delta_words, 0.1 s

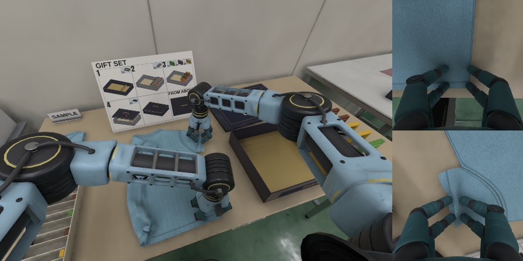R 15 539 473, 0 100 -1, -99 0 17, 12, tips 19 -17 129, 19 12 127, -19 12 127, -19 -12 127. L 43 537 177, 0 100 0, 96 0 29, 32, tips 18 24 131, 19 -24 131, -19 -23 131, -19 24 131. Base. Head -17 46. Camera 553, 0 72 69, 100 0 0

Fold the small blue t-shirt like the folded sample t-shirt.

R left 1 down 1 tipaway 0 close 1t500501501i500501501m500501502r500499502 L down 3 tipaway 0 open 1t500500500i500499501m500500501 B500500500
